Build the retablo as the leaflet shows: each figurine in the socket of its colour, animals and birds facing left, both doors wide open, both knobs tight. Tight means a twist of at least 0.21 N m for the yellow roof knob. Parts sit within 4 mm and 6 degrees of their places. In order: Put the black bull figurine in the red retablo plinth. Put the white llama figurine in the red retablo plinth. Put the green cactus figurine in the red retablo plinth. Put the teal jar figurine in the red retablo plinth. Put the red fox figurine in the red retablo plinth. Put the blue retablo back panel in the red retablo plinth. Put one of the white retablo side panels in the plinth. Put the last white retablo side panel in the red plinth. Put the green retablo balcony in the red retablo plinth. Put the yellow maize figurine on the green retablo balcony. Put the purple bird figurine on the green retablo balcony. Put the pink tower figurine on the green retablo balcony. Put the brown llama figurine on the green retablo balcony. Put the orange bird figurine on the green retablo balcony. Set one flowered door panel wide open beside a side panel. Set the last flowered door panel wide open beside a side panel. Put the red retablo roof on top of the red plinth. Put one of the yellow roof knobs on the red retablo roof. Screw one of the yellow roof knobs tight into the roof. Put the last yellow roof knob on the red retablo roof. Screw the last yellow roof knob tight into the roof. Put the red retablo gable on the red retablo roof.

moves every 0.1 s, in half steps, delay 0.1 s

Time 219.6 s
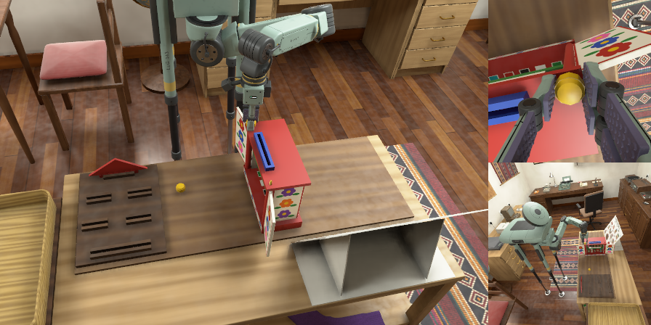C547 R510701476500600500500500600026e561661548

hold
R502500499500524500500e501506497
R502500499500552500500e499496503
R502500499500566500500e500500500
R502500499500564500500e500500500
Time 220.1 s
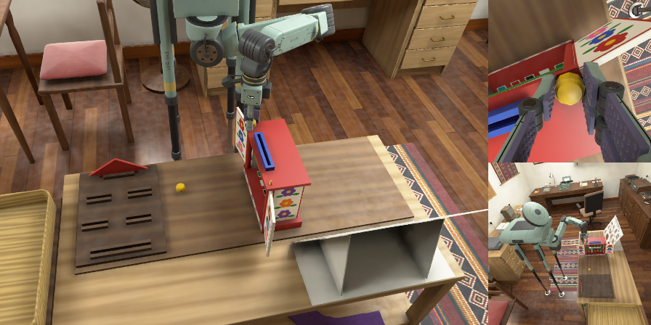C547 R510701476500600500522500598026e561661548

R502500499500544500500
hold
hold
hold
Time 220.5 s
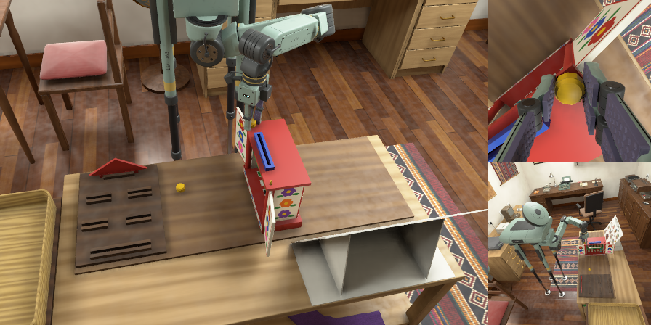C547 R510701476499600500544500590027e561661548

R501500497499502498515
hold
hold
R500500500500502500500
hold
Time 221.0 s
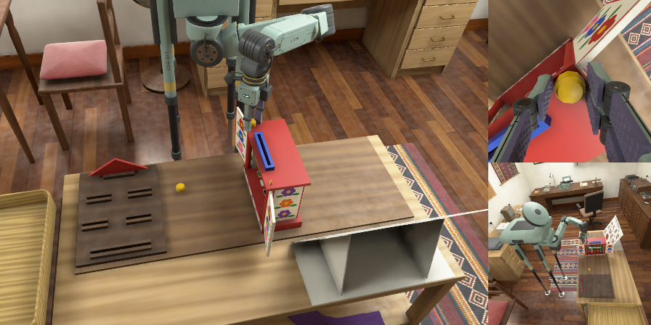C547 R511701476500600500545500589037e561661548

hold
R500492500
R498480501
R496466499500496500500
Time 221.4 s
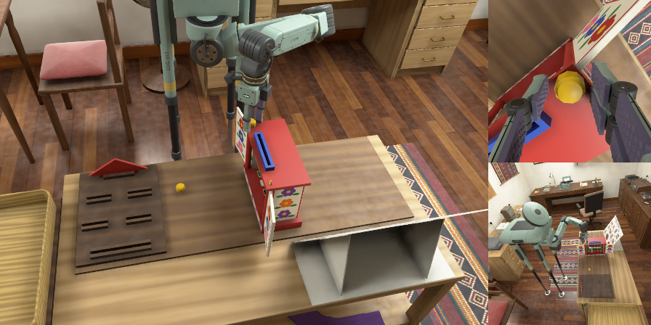C547 R511701476500600500545500589042e561661548

R491456497500488500500
R476460491500472500500e480450492
R459476484500452500500
R442492477500430500500e478456465
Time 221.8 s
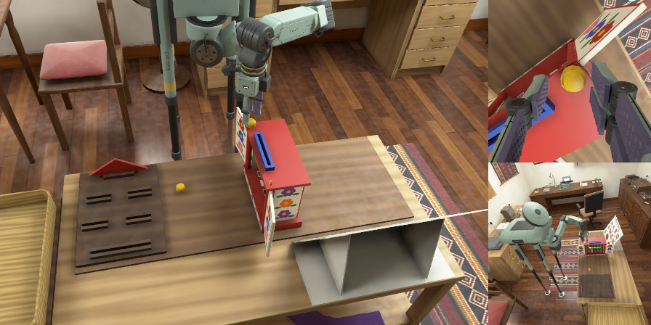C547 R508693475500600500536500593042e559654547

R430502475498416501500e481478445
R425516471498408501500e489506424
R423534471498408501500e489518417
R425560471499408503500e487524418
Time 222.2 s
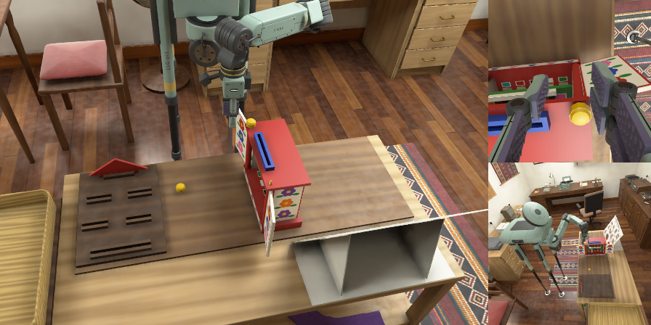C547 R495693470500600499481501598042e554649536

R425582472499408503500e484532417
R425594472498408501500e483544411
R423602471498406501500e472536412
R423604471498406501500e468540412
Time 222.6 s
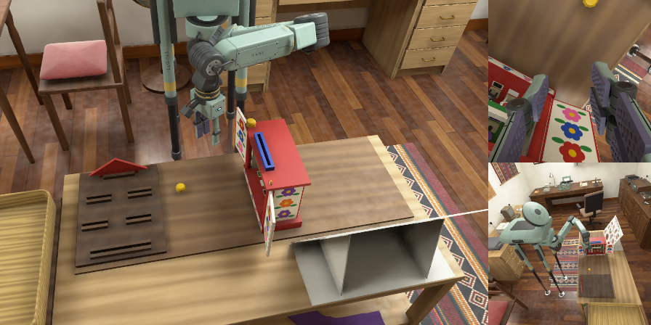C547 R479708464501600500425501566042e551655518

R425602472499408503500e462534418
R432598474499418503500e461528429
R447594480498434501500
R466578486498456501500
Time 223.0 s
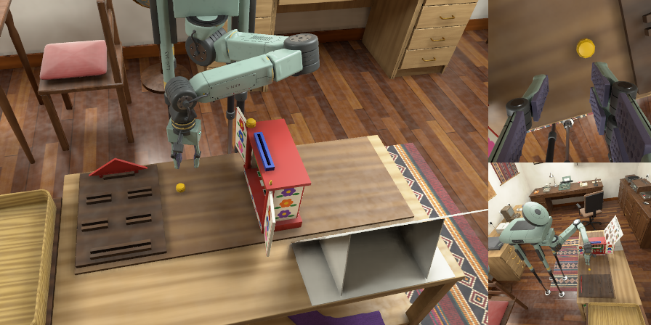C547 R462732458501600500400501501042e541662497

R483556493498476501500
R495530497
R500512500499498503500
hold
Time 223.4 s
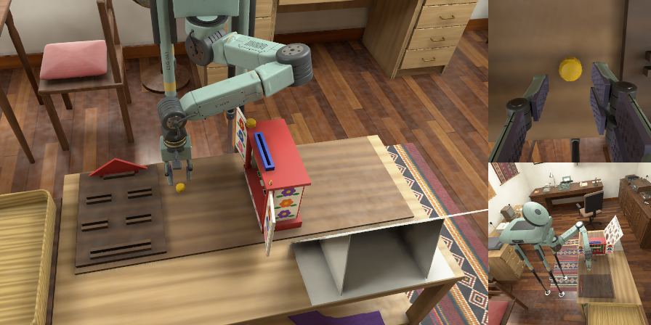C547 R459742456501600500401501486042e539665494

hold
R500500500
R500510500
R498524501
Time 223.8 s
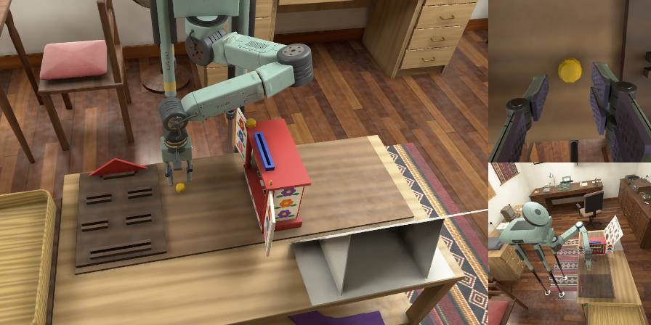C547 R459742456500600500401500486042e539665494

R498536501502498499500
R500540500
R500536500
R500526500
